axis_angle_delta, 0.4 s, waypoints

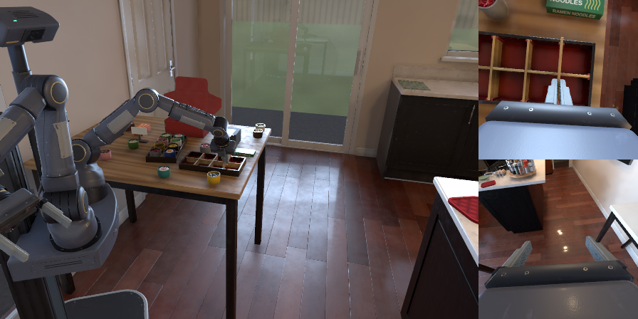R 93 -512 278, 74 -46 -50, -53 -85 0, 110. L 666 241 54, 21 38 -90, 88 -48 0, 4. Base. Camera 337 -1206 758, 24 87 -43, 97 -26 2

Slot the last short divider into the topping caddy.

right position: 0.0 0.0 0.0; rotation: -0.03 -1.00 -0.07 0.1
left position: 0.1 0.1 -1.6; rotation: -0.86 0.51 0.02 3.4; gripper: 0.0
base: 0.0 0.0 0.0
